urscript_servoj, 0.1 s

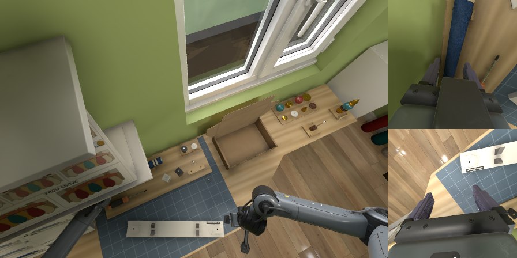R joints 20 50 -82 123 -70 -55 150, 118 -190 161, -11 0 -99, 0 100 0, 94. L joints -22 35 -18 101 -14 -56 -20, 317 328 87, 28 12 -95, -87 -38 -31, 58. Torso joints 720. Base. Head 0 69. Camera 216 0 987, 36 0 -93, 0 -100 0
servoj([0.3553, 0.8642, -1.4302, 2.1502, -1.2234, -0.9647, 2.6198]) # right
rq_move(0) # right
servoj([-0.3790, 0.6067, -0.3177, 1.7670, -0.2411, -0.9810, -0.3471]) # left
rq_move(98) # left
set_torso([0.720])
set_base([0.000, 0.000, 0.0000])
set_head([0.0008, 1.2003])

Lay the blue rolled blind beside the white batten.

servoj([-0.3257, 0.5909, -0.3629, 1.6636, -0.2053, -0.9248, -0.3764]) # left
set_head([-0.0011, 1.1994])
